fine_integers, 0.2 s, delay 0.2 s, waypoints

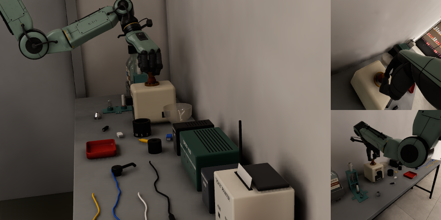R 562 -238 167, 0 0 -100, 6 -100 0, 6, tips 23 38 128, 24 73 130, 8 52 87, -14 48 77. Camera -233 -1767 528, 47 84 -27, 86 -50 -6
56179,-23845,16727,-31382,-893,-32,558,2260,3787,12802,2385,7322,13026,765,5187,8718,-1362,4836,7744

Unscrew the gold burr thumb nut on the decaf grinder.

56175,-23798,16806,-30834,-5938,-10,0,2464,5792,11799,2801,5319,11841,768,5177,8141,-1361,4886,7241
